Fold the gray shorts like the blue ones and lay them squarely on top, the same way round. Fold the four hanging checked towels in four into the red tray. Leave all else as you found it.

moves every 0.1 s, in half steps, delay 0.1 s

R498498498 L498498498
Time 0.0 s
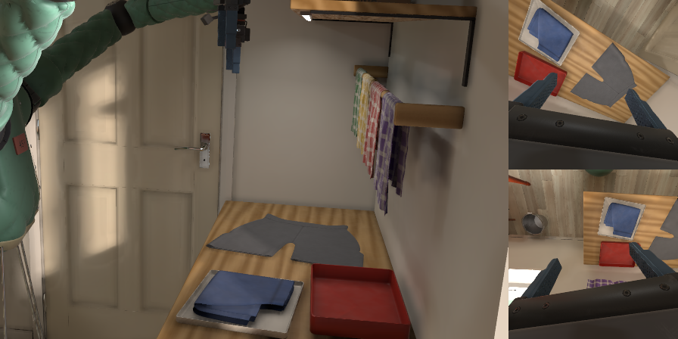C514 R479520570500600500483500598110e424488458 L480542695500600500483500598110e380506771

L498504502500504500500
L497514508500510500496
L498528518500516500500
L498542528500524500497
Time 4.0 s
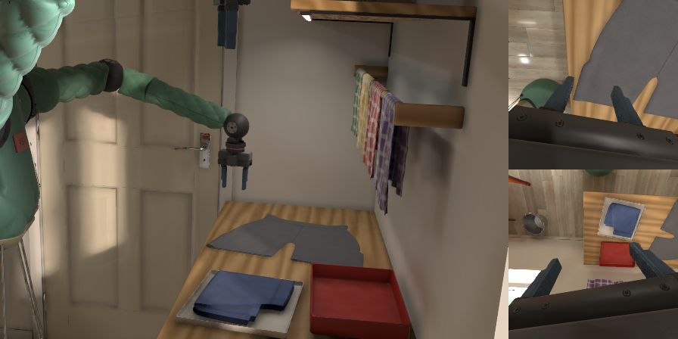C514 R479520571500600500483500598110e424487458 L484647758500600500596500472061e365556790

hold
L498492496
hold
hold
hold
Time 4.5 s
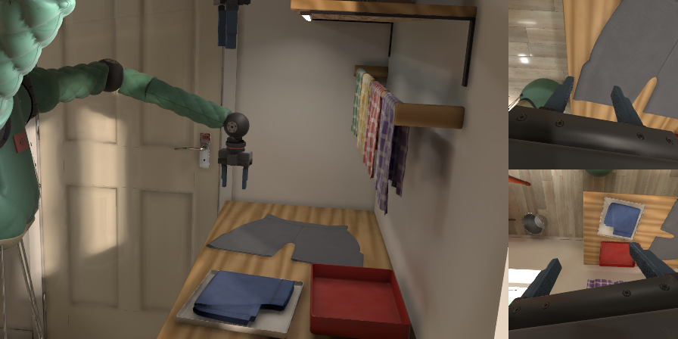C514 R479520571500600500483500598110e424487458 L484647758500600500596500472061e365556790

hold
R496500502
R495504510504502502500
R492508521506504503500
R491512531508506505500e518496523
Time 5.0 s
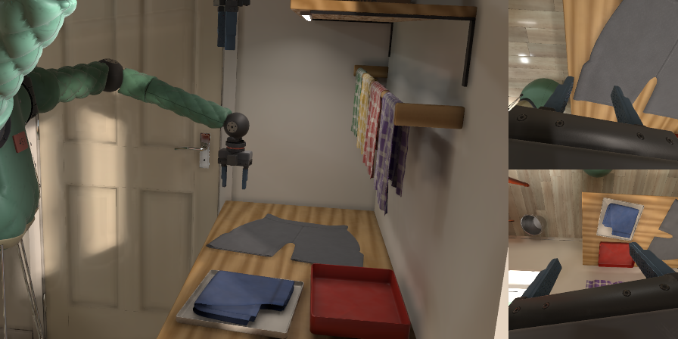C514 R479521573499600502484498599110e425487459 L484647758500600500596500472061e365556790

R488514541511506507500e521490528
R485518554513510511500e525492532
R481522564515512513500e529494536
R478526574519514516500e532496539
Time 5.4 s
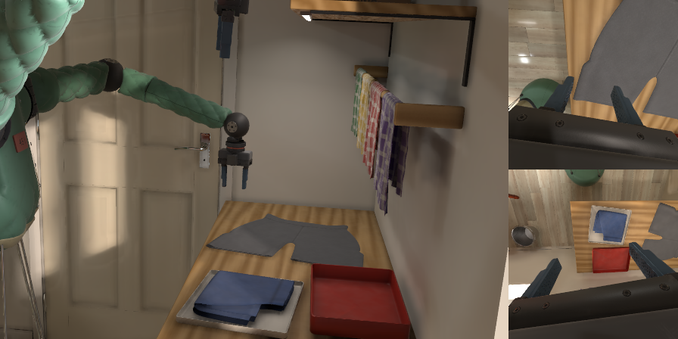C514 R477524583493599509490490599110e427486462 L484647758500600500596500472061e365556790

R475528582520518518500e534496541
R472530589520522522500e538496547
R470530597522524524500e539496551
R467528603523528528500e541496555
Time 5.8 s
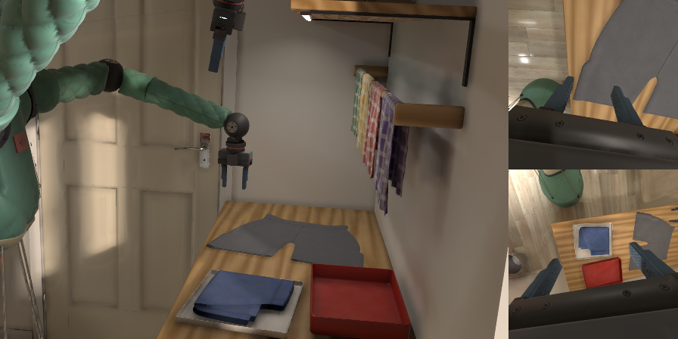C514 R472531601481595524506476597110e432484469 L484647758500600500596500472061e365556790

R465528609521532532500e543498558
R464528614521536536500e546500562
R464530618520542540500e546504568
R468530619518546545500e546506570
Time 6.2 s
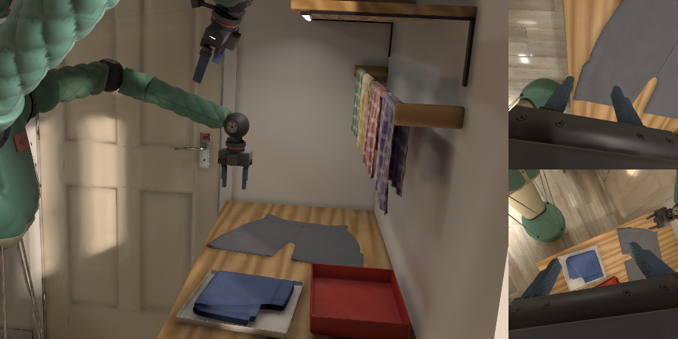C514 R465538625468584544536468588110e439482480 L484647758500600500596500472061e365556790

R472530619516550547500e549508574
R478532618514552549500e549512576
R484534614510556551500e549514580
R490542615507560556500e550518586
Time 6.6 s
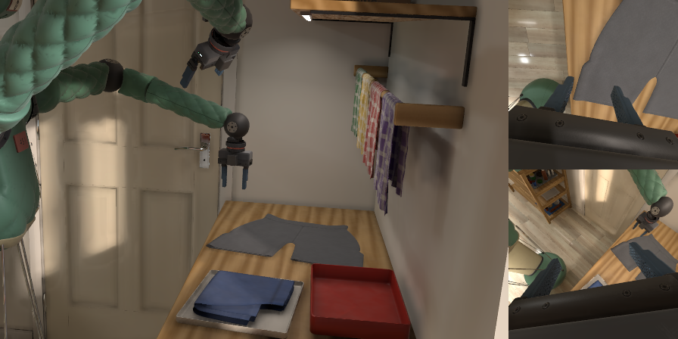C514 R460545651462566564573479565110e446482493 L484647758500600500596500472061e365556790

R499546608503562558500e550520586
R505558604501566560500e548526590
R512566593497568558500
R519578583495570559500
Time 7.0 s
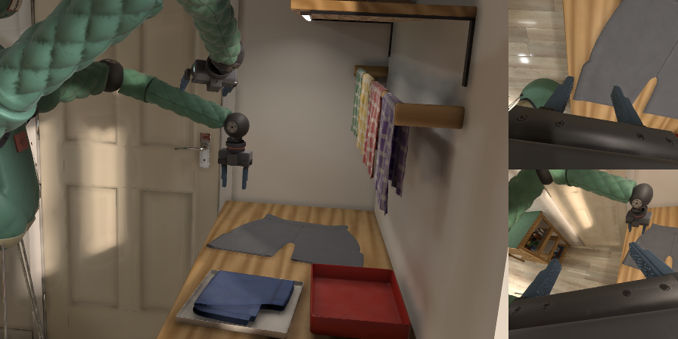C514 R461556674471551581596516525110e454483510 L484647758500600500596500472061e365556790

R525582574493574561500 L498494496
R528592566492578565500
R531594556490578567500
R530598546490580569500
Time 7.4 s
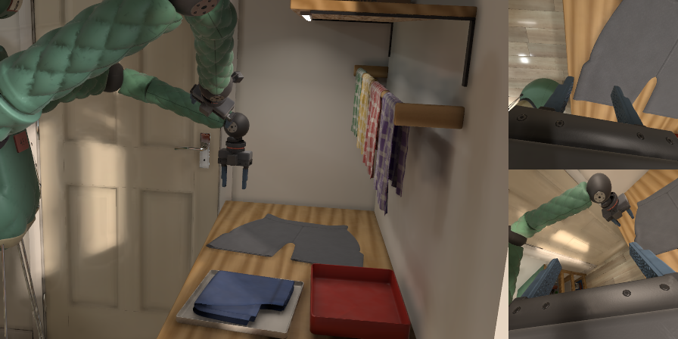C514 R467574690494548587578557474110e461489526 L484646758500600500596500472061e365556790

R527598536490584571500
R522600524492586571500
R514600517492584571500
R505600506492584571500
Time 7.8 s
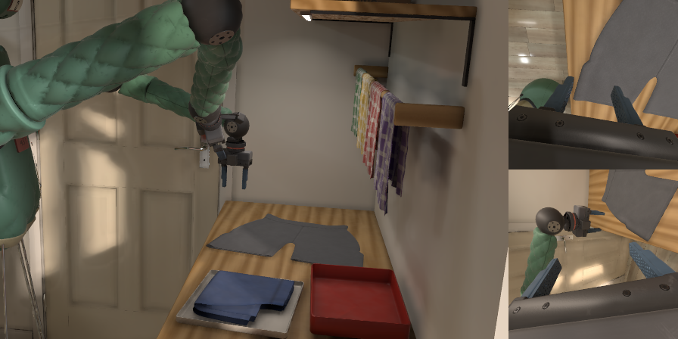C514 R472596697518557580514579440110e470502540 L484647758500600500596500472061e365556790

R492596499490582567500
R481592492489576561500
R471588486487572557500
R462586479485570554500e518576551
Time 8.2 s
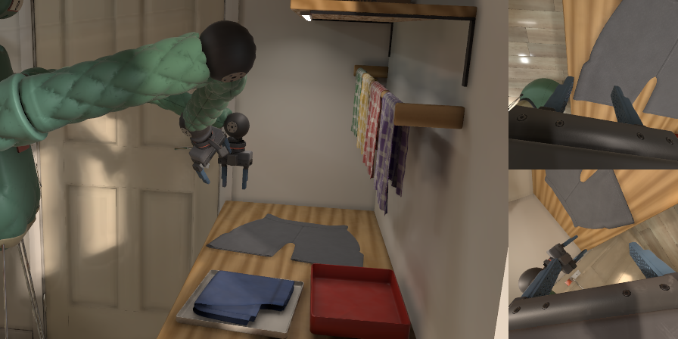C514 R471616697528574561443564448110e477520549 L484647758500600500596500472061e365556790

R456578474482566548500e516576547
R449570470480560544500e514576541
R443564469477556540500e511576539
R443554469477552534500e507570540
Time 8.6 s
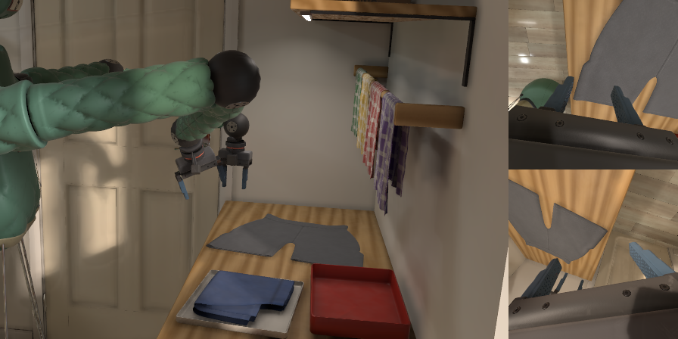C514 R461633692522590538408532477110e480534557 L484647758500600500596500472061e365556790

R443546469479548530500e505566536
R443536471478542526500e505564530
R447528472480536522500e502558528
R454522476481530518500e502550522
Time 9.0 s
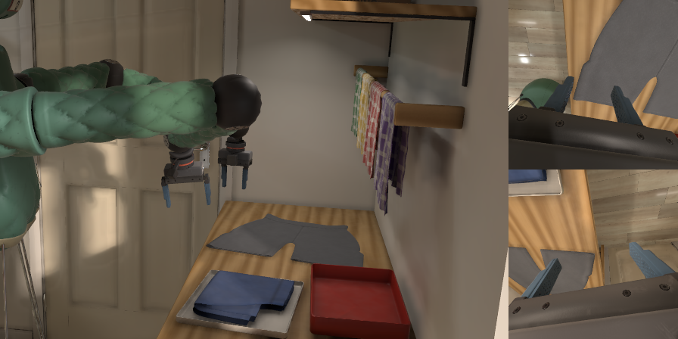C514 R450643686511598517401510507110e481546563 L484646758500600500596500472061e365556790

R458516478483524516500e500548522
R464512479485520513500e500540518
R471508484487516509500e499530516
R479506488491512507500e498526518
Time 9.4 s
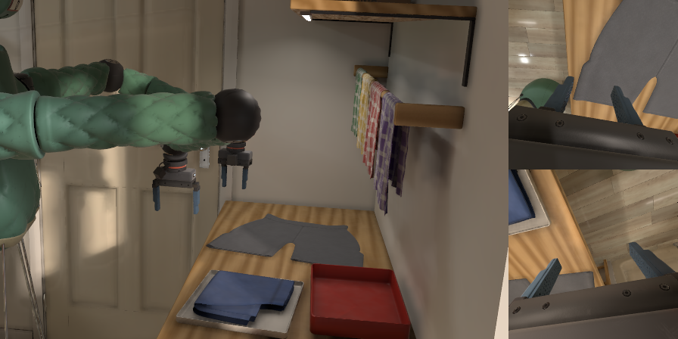C514 R442646682503600504403502523110e482554566 L484647758500600500596500472061e365556790

R485502491494508505500e499522510
R494498495
R496498496
R498494498500500500500
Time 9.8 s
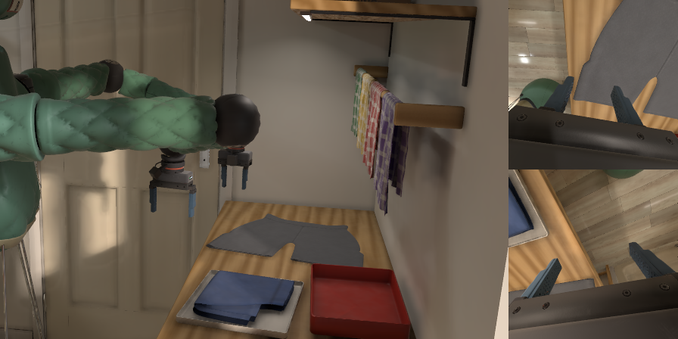C514 R439647681500600500404500528110e482557567 L484647758500600500596500472061e365556790

hold
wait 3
R498496496
hold
R498496496
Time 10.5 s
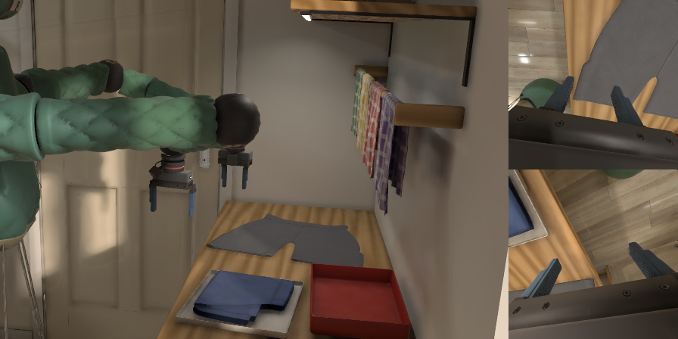C514 R439647681500600500404500528110e482556567 L484647758500600500596500472061e365556790

hold
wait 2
B502502500
B506506500
B511510500
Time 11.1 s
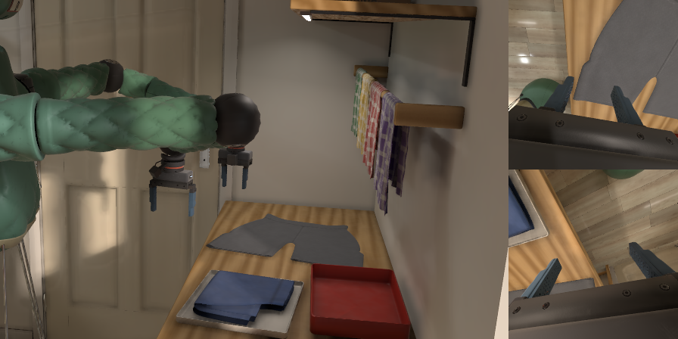C514 R439647681500600500404500528110e482556568 L484646759500600500596500472061e365556791

B516514500
B520518500
B524522500
B526525500
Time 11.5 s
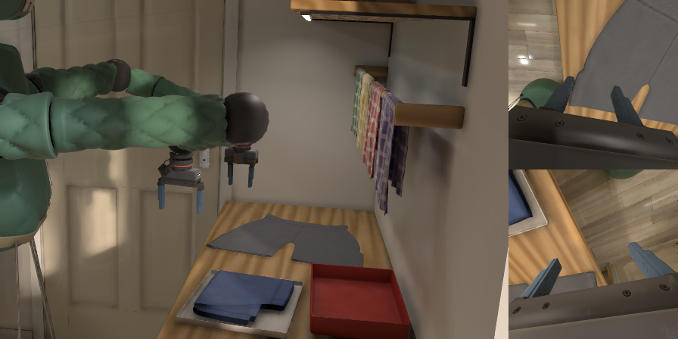C514 R446647689500600500404500528110e487556575 L490647766500600500596500472061e371556797

B529527501
B530528501
B531529500
B532530500
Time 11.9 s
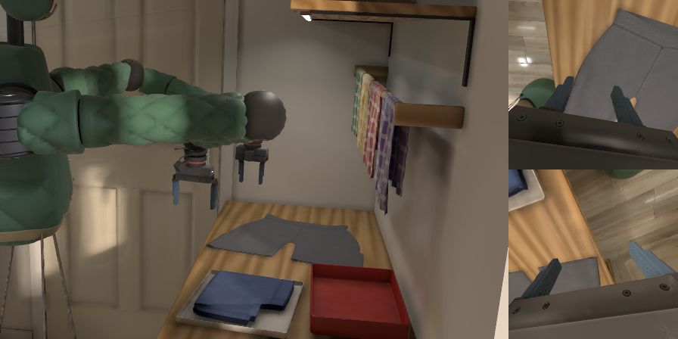C514 R455647703500600500404500528110e496556587 L500647780500600500596500472061e380556810

B531529500
B530527501
B528526500
B525523500
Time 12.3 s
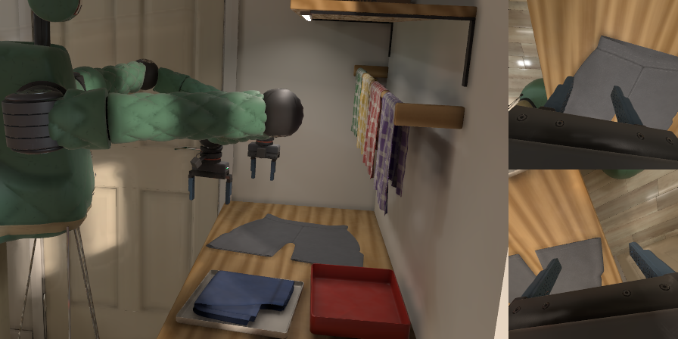C514 R466647717500600500404500528110e507556602 L510647794500600500596500472061e391556824

R495494494 B522521500
B518517501
B514513500
B510509500
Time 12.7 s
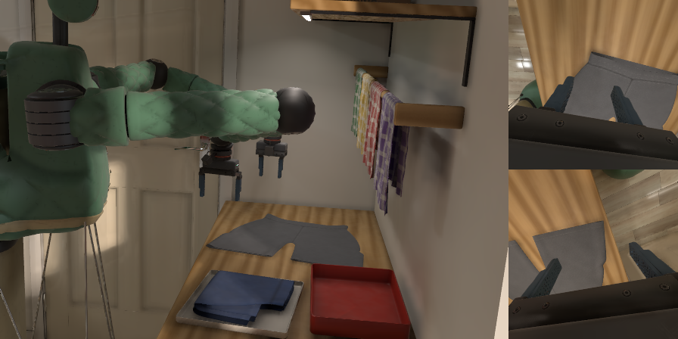C514 R473647727500600500404500528110e515556612 L517647804500600500596500472061e398556835

hold
hold
hold
hold
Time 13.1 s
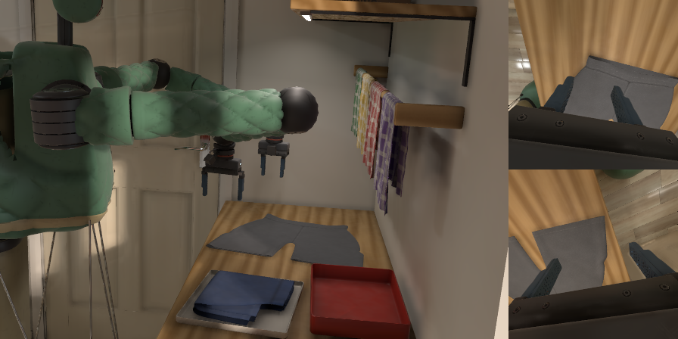C514 R474647728500600500404500528110e517556614 L519646805500600500596500472061e400556837

hold
hold
hold
hold
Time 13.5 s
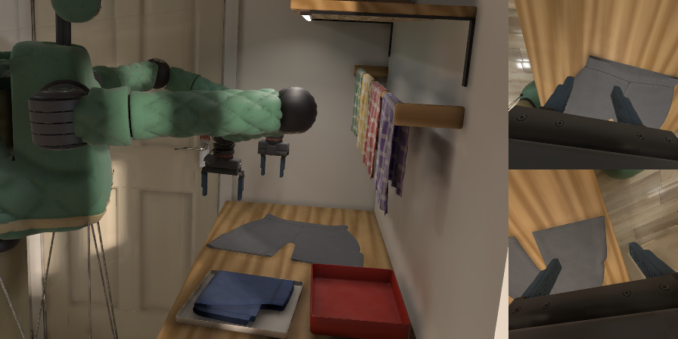C514 R474647728500600500404500528110e517556615 L519647806500600500596500472061e400556837

hold
R496508496500500500495 L498508496500500500497
R494524497500500500483 L498524496
R494544497 L498542496
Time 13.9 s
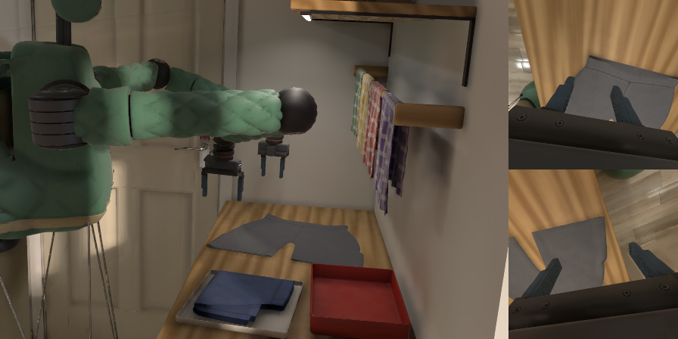C514 R474649728500600500404500528098e517557615 L518648805500600500596500472058e400556837

R492556495500500500487 L499554494500500500497
R489566493 L499566494500502500500
R487570493502502500487e495546516 L499570492e533520489
R488570495 L497570492
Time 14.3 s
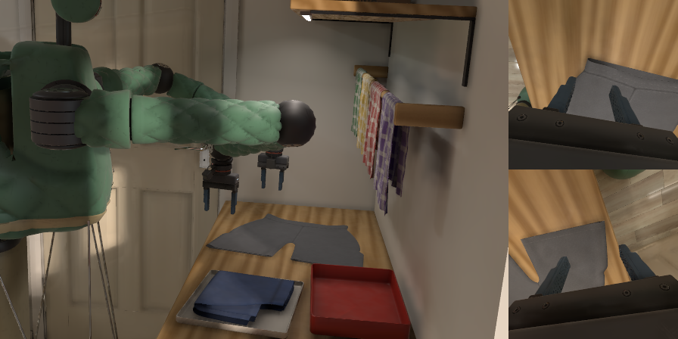C514 R473661727500600500404500528070e517564616 L519661805499600500596500472055e403560837

R487570493500500498488 L497568492502500498496
R489566493 L497566494
R492560495500502500495 L499560494
R494548495 L497546494500502500500e535520487
